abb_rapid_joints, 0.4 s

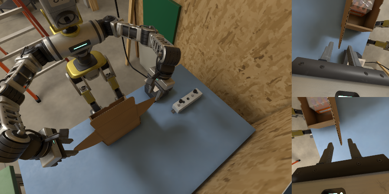R joints 104 28 -79 41 -78 107 -71, 579 -244 1104, 0 28 -96, 100 0 0, 42. L joints 99 19 -67 45 -87 107 -59, 579 148 1104, 0 -28 -96, -100 0 0, 39. Torso joints 380. Base. Camera 829 -76 1656, -41 29 -86, 59 81 -1
T_ROB_R: MoveAbsJ [104.2,28.1,-79.4,41.2,-78.3,106.5,-71.2], vmax, fine, tool0;
T_ROB_R: g_MoveTo 41.6;
T_ROB_L: MoveAbsJ [99.5,19.1,-67.2,45.4,-87.0,106.9,-59.1], vmax, fine, tool0;
T_ROB_L: g_MoveTo 39.3;
Set_torso [379.8];
Set_base [0.0,0.0,0.0];

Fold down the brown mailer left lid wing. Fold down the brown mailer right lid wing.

T_ROB_R: MoveAbsJ [101.8,29.8,-79.3,46.0,-78.3,103.9,-68.7], vmax, fine, tool0;
T_ROB_L: MoveAbsJ [97.0,19.9,-67.4,48.3,-87.2,104.8,-57.9], vmax, fine, tool0;
Set_base [0.1,0.0,0.0];
